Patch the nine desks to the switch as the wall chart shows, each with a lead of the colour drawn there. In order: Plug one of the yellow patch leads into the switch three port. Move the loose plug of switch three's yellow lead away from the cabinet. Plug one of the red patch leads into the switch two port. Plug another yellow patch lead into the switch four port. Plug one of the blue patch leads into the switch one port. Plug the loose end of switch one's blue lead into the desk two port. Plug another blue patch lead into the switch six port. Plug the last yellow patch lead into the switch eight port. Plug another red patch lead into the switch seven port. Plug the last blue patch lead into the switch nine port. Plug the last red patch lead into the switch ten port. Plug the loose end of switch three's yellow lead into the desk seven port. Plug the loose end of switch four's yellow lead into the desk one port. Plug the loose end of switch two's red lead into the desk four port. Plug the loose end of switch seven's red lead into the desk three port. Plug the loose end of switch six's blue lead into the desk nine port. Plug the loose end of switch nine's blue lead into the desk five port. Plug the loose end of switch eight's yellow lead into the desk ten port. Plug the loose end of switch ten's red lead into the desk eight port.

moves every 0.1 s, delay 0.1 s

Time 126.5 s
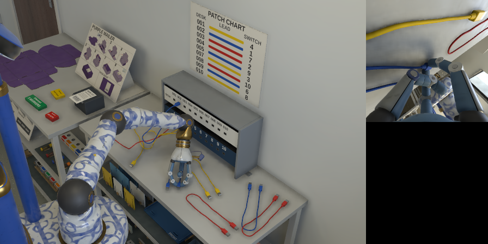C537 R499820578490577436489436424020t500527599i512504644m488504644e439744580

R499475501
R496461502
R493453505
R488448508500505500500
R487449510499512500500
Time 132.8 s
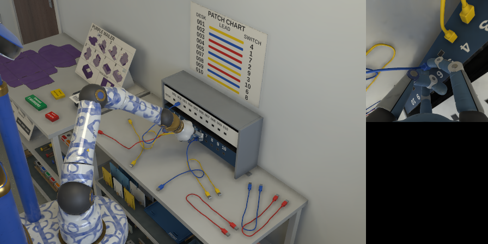C537 R517801628552574543556433548020t500528600i512502643m488502643e427708567

Ri482496490m518496489
Rt500500499
hold
Ri483498490
hold
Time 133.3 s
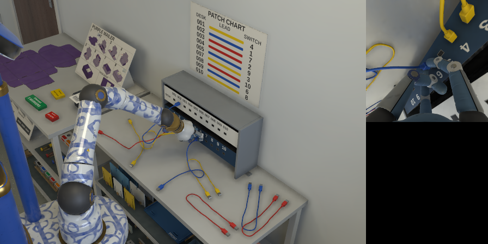C537 R518801628552574543556433548019t500528600i512500643m488500643e427709567

Rt500500501m518498490
hold
hold
hold
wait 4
R502500502502500498500
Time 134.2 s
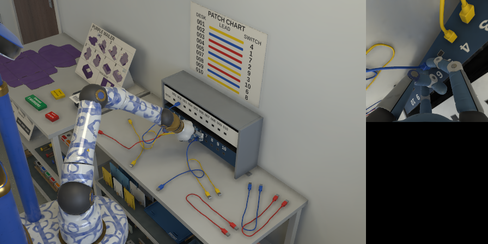C537 R518801628552574543556433548019t500528601i512500643m488501643e427709567

R504502504503500496500
R506504504504500496500e494511508
R508502506505500494500e488517513
R509500507e492515511
R510500508502500497500e500510506
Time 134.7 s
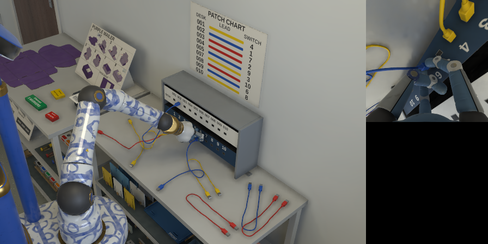C537 R519801629556568547551426544020t500528601i512497640m488497640e425712569

R508500506e504506503
Re502503502
R502502501500500500500
R498503498
R495504496
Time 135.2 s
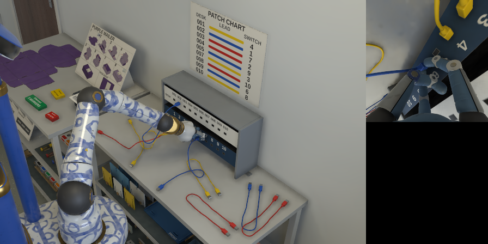C537 R521800630558566548550425543020t500528601i512495639m488495639e424713571

R494503495
hold
hold
R499501499
hold
Rt500500502i500502498m500502498
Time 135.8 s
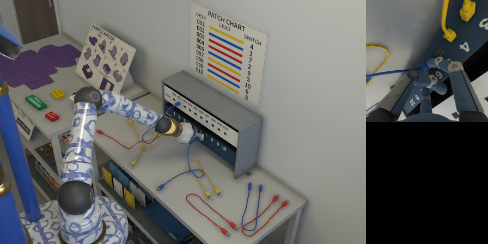C537 R519801629558565549550424543019t500528601i512502642m488502643e421714571

Ri508504499m492504499
Rt500500499
Ri509503498m492504498
Ri507505501m494505501
Ri502505504m499504504
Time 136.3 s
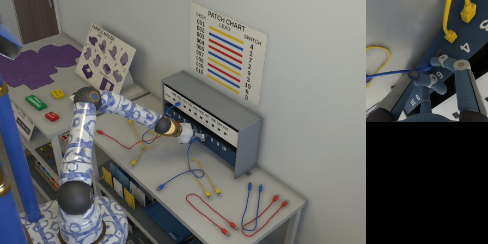C537 R519802629558566548550424543031t500528601i520506641m480506641e421714571

Ri496502503m504502503
Rt500500501i495501503m504501503
Rt500500502i495500503m503501503
Ri499501503
Ri499503503m501502503
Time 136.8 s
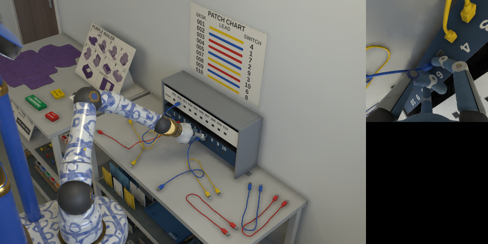C537 R518801629558566548550424543030t500528602i518509646m482509646e421714571

Ri501504503m501503503
Ri502506502m500505502
R500499500i503507501m499506501
R496493497i504508499m498507499
R491484491500501500500i505508499m497507498
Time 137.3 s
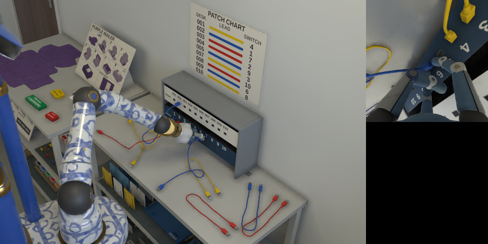C537 R518801628558566548550425543031t500528602i518511647m483511648e420714571

R489480480500507501500i500497499m499497499
R492482472499515501500m500496500
R500491471499522502500
R503498481499517502500i498498500
hold
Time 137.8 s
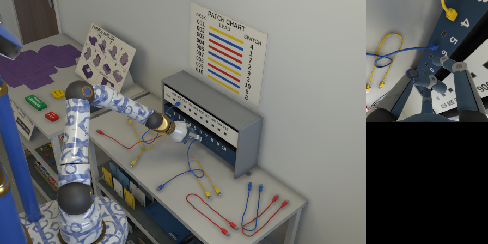C537 R515794617566567534560426531032t500528602i519511646m481511647e417703563

hold
R509504482499518501500
R517509464499535503500
R517511462499537504500
R514510467500533504500
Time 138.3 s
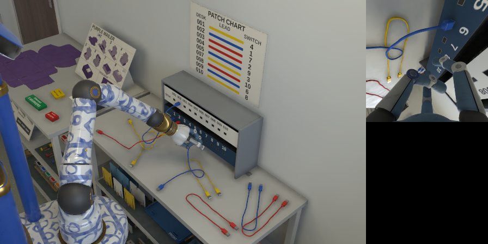C537 R521796606571569509569428509031t500528602i518510646m482511647e423701562

R514509470500531503500
R515509471500530503500
R515509471501530503500
R515508470501530502500
R515509470501529502500
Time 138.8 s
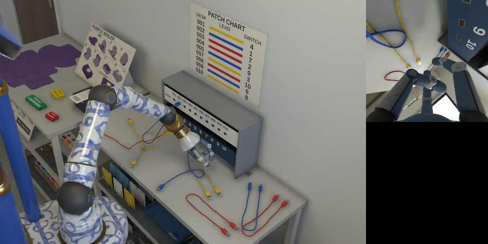C537 R528801588561573471566432469031t500528602i518510646m482511647e435708565

R515510471502529502500
R515511473502527502500
R513514477501522502500
R508517486501514501500
R504519493501507500500
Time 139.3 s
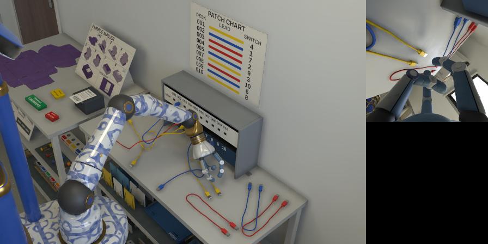C537 R535808574539576449547435440031t500528602i518510646m482511647e450719567

R501512497
R500504499
R500500500500500500500
hold
hold
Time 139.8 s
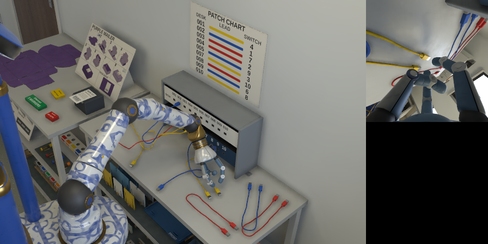C537 R536812573537577448544436438031t500528602i518510646m482511647e453723568

R501505499500495500500
R501510498500491500500
R501514498500491500500
R501516498500493500500
R501513499
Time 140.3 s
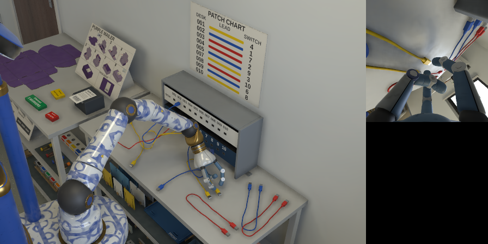C537 R536817572543577452551436443031t500528602i518510646m482511647e452723568

R500508500
R500503500
hold
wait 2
R500500500i494496500m506496500
Ri487492493m513492493
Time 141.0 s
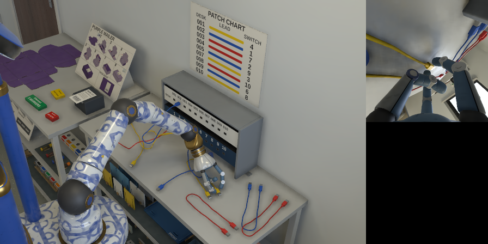C537 R537820572543577453552436444031t500528602i518510646m482511647e452724569

Ri487492493m513492493
Ri487493492m513493492
Ri485497492m514495492
Ri484499492m515496492
Ri485500493m515497492
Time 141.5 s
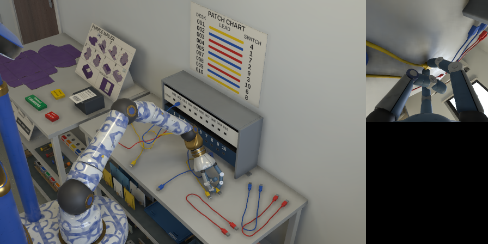C537 R537820572543577453552436444021t500528602i512502643m487505644e452724569

Rt500500498i486501493
Rt500499497
hold
hold
hold
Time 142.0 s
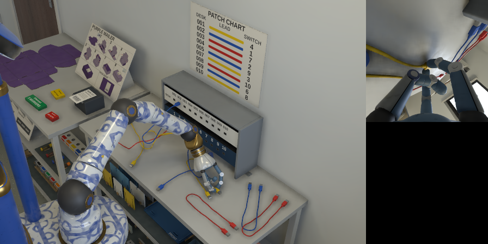C537 R537820572543577453552436444020t500528600i511502642m486505644e452724569

Rt500500501i505503499m496503499
Rt500501501i506504499m494504499
Rt500501502i506504499m494503499
Rt500501502i506503499m493504500
Ri506505503m498502502
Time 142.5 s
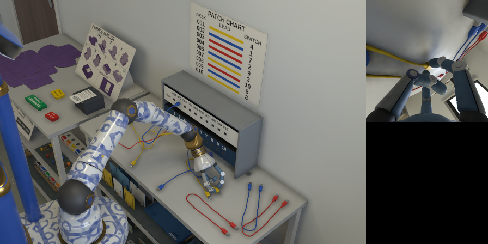C537 R537820572543577453552436444027t500528601i516505641m482508643e452724569

Rt500499498i502503504m501501503
Ri498502502m503500502
Ri497501503m502500502
Ri499501502
Ri500501503m501500501
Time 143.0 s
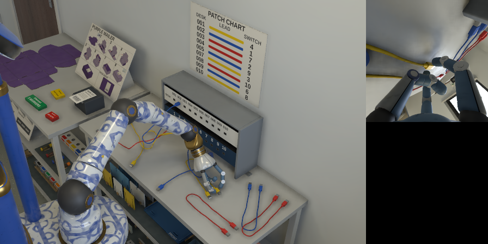C537 R537820572543577453552436444030t500527600i518510644m481510646e452724569

Rm501500500
Rt500501501
Rt500501502
R499500502500503500500t500501502
R498501503500506500500t500500502
R498501502t500500501
R499500501500502500500
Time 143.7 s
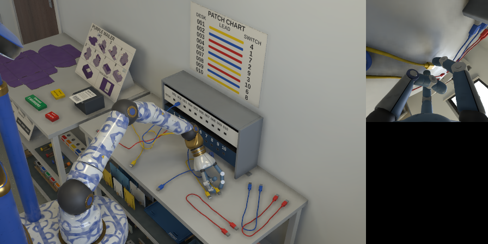C537 R536820573541577451549436441031t500528602i518511647m482510647e453726570

hold
hold
Ri493496500m507496500
Ri487492493m513493493
Ri487492493m513493493
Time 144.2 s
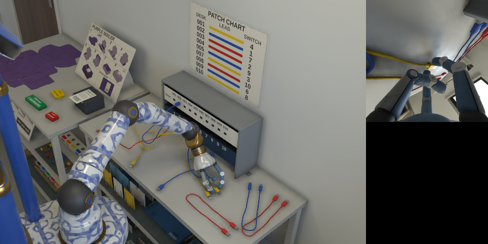C537 R536821573540577450548436441030t500528602i517510647m483510647e453726570

Ri487493492m513493492
Ri486496492m514496492
Ri485498492m515498492
hold
Rt500500498
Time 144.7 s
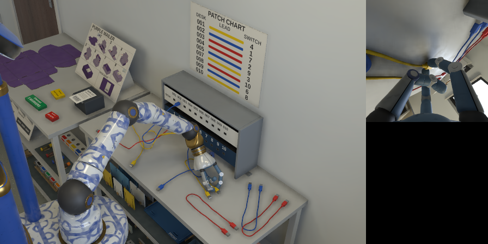C537 R536821573540577450548436441020t500528602i512503643m488503643e453726570

Rt500499497
hold
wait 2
R500489500
R499477501500498500500
R496471505500490500500
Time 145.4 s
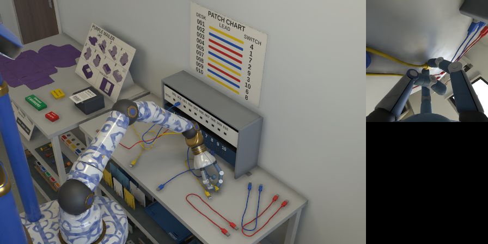C537 R536817573541577450548436441019t500527599i512503643m488503643e452725569

R492471510500481500500
R489476514500475500500e477466489
R488480517499472500500e477468487
R488484518499471500500
R488485518500471500500
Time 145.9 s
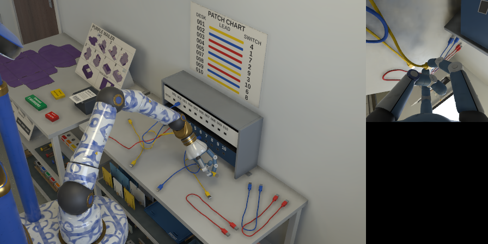C537 R531804581557576470568435465019t500527599i512503643m488503643e442709564

R488486517500471500500
R488488517500470500500
R488491517500470500500
R489492517500470500500
R490494517500471500500
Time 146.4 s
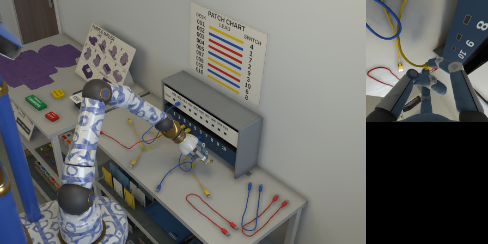C537 R525798591565576505576435507019t500527599i512503643m488503643e433697556

R490496518500471500500
R490497518500470500500
R492498519500471500500
R500502521500475500500
R509507523501481500500e529506496
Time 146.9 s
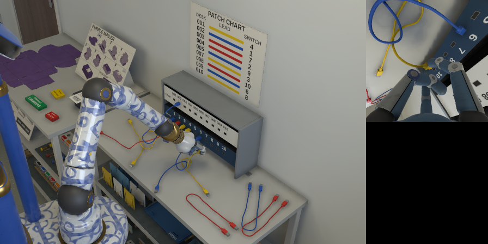C537 R519796602553576537561435545019t500527599i512503643m488504643e436691549

R515510520501489500500e526511502
R515510515e521512505
R510506507e512508503
R504502502e504503502
R501500500500500500500e500501501
